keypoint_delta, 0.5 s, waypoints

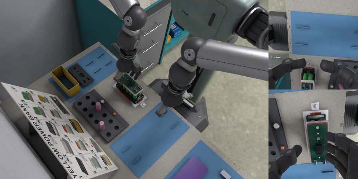R 20 852 574, 0 100 0, 72 0 69, 42, tips 0 -30 145, 23 29 147, 0 29 146, -23 29 146. L 175 811 413, 0 100 1, -73 1 -69, 22, tips 0 21 129, 23 -103 129, 0 -19 131, -23 -103 129. Base. Camera 968, 5 85 52, 100 -6 0

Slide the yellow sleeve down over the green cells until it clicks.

R309516516482500483516499515t500488500i500511500m500512500r500512500 L498500500504500503498500497t500501500i500500500m500500499r500500500 B500500500
